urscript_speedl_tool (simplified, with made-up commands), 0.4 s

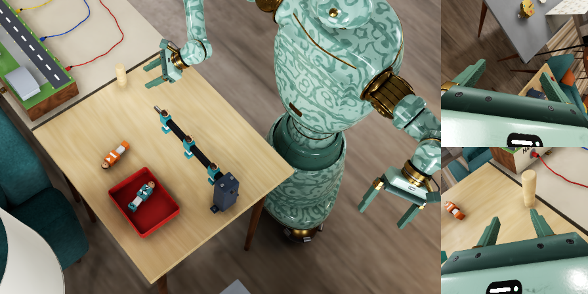R -171 1590 1155, -81 58 -12, -14 1 99, 62. L 463 1292 539, -43 77 -47, -90 -38 20, 110. Base. Camera 1688, 4 87 49, 100 -5 0

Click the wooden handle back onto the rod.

right: speedl(in_tool([0.045, 0.078, 0.101, -0.31, 0.00, 0.20]), a=5)
right: rq_move(112)
left: speedl(in_tool([0.000, 0.000, 0.000, 0.00, 0.00, 0.00]), a=5)
left: rq_move(0)
set_base([0.000, 0.000, 0.000])
